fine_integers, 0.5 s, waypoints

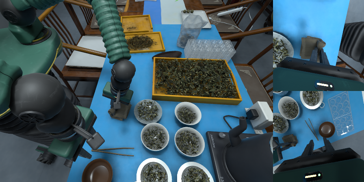R 470 -147 928, 0 -1 -100, -1 -100 1, 40. L 442 68 796, -28 0 -96, -96 0 28, 11. Base. Camera 650 -217 1358, -19 57 -80, 96 27 -4
46979,-14663,92817,31357,-145,-19,3995,44181,6847,79575,20665,-20700,-2983,1073,0,0,0

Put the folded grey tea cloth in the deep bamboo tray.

46877,-14667,92884,31361,-145,9,3995,44037,6875,89011,22794,-22829,1480,648,-1,15,0
